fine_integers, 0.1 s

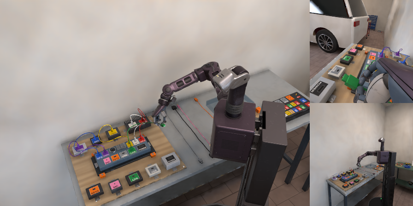R 414 -195 170, -35 43 -83, 78 63 0, 0, tips 14 31 91, 16 44 92, 5 38 52, -8 36 47, -18 35 43. Base. Camera 76 875 1311, 24 -72 -65, -96 -28 -6
41407,-19463,17009,-11114,-23399,-3422,0,1401,3063,9076,1645,4421,9172,518,3816,5235,-833,3631,4659,-1840,3544,4262,0,0,0

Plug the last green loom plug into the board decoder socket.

41409,-19435,17019,-11119,-23396,-3416,7,1545,3757,8737,1723,3826,8842,517,3779,5261,-839,3645,4629,-1801,3503,4256,370,2872,-359
